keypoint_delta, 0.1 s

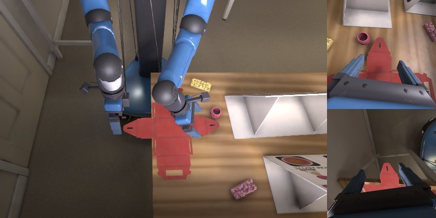R -120 663 278, 1 96 -27, -4 27 96, 94. L 165 693 285, 59 80 -8, -11 -1 -99, 94. Base. Camera 746, 5 90 44, 100 -6 0

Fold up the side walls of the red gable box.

R517505494501508511501497514 L514491510474501480507506473 B500500500
